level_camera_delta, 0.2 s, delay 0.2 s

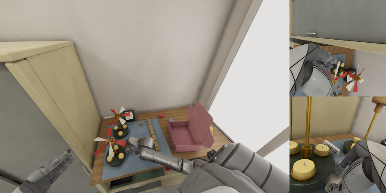R -144 795 416, -41 90 -12, -67 -21 71, 10, tips 16 32 134, 16 69 135, 7 48 80, -11 44 71. L -322 415 195, 41 1 91, 50 -84 -22, 104, tips 9 10 133, 25 -112 135, 6 -113 135, -11 -113 131. Base. Camera 1628, 0 56 83, 100 0 0

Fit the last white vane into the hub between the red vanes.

R502492504500500500501t500500500i499500500m500500500r500500500 L499501502500500500500 B500500500
